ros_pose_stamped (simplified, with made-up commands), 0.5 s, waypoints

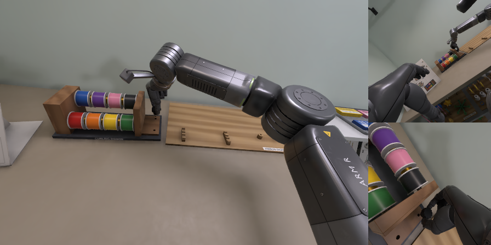R 720 -169 867, 0 -11 -99, 100 6 0, 13, tips 15 26 124, 15 64 126, 6 45 63, -10 42 56, -22 41 51. L 200 331 1066, 45 -21 -87, -79 37 -50, 96, tips 15 12 123, 21 -106 124, 4 -106 125, -13 -107 122, -28 -104 102. Base. Head -24 20. Camera 239 -37 1174, 71 -39 -59, -39 -91 13
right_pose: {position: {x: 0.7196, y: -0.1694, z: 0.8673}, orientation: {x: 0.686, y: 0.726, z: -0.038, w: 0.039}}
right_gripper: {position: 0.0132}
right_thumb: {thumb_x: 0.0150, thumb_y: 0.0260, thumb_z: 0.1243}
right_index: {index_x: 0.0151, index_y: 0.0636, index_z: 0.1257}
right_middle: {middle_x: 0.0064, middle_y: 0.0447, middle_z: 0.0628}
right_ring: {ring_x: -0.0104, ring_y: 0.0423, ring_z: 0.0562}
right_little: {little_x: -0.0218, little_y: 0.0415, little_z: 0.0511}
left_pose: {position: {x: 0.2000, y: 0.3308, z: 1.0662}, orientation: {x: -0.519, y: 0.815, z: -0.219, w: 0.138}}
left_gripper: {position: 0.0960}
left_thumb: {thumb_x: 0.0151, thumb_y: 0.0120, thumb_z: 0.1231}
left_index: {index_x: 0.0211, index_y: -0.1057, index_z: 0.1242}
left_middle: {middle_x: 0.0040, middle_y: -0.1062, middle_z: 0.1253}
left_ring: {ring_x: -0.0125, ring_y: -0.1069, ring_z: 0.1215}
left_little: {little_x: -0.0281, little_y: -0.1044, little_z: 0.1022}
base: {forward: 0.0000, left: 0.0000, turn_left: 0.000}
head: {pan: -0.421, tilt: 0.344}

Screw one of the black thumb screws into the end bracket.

right_pose: {position: {x: 0.7193, y: -0.1706, z: 0.8610}, orientation: {x: 0.762, y: 0.646, z: -0.032, w: 0.015}}
right_gripper: {position: 0.0000}
right_thumb: {thumb_x: 0.0159, thumb_y: 0.0382, thumb_z: 0.1215}
right_index: {index_x: 0.0165, index_y: 0.0517, index_z: 0.1224}
right_ring: {ring_x: -0.0106, ring_y: 0.0426, ring_z: 0.0559}
right_little: {little_x: -0.0214, little_y: 0.0411, little_z: 0.0512}
left_pose: {position: {x: 0.2001, y: 0.3309, z: 1.0662}, orientation: {x: -0.518, y: 0.815, z: -0.218, w: 0.138}}
base: {forward: 0.0001, left: 0.0000, turn_left: 0.000}
